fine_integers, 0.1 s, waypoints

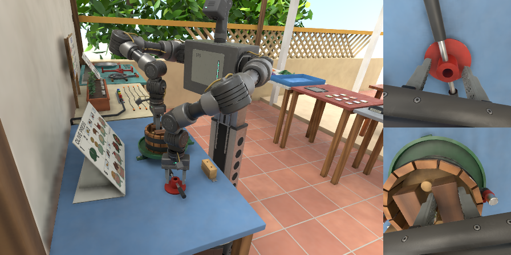R 387 -77 976, 1 0 -100, -35 -94 0, 39. L 487 204 856, 0 1 -100, 72 -69 -1, 56. Base. Camera 978 794 1471, -63 -65 -43, -74 68 5
38667,-7725,97600,-30914,5587,-163,3931,48703,20360,85576,-28827,-12300,-29,5631,0,0,0

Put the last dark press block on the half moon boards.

38654,-7782,97587,-30922,5571,-7,5031,48701,20325,85618,-28930,-12339,-125,1631,87,0,4
